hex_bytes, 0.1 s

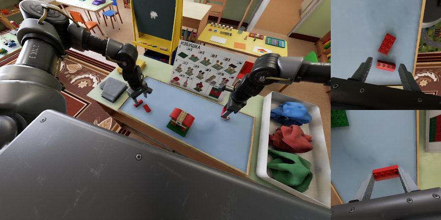R 338 542 304, 1 100 1, 42 -1 91, 56. L -154 568 399, 0 100 0, -68 0 -74, 62. Base. Camera 665, 0 87 49, 100 0 0

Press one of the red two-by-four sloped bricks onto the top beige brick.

8F974978880881582F93776B82E8677FA7E38236EF800800800
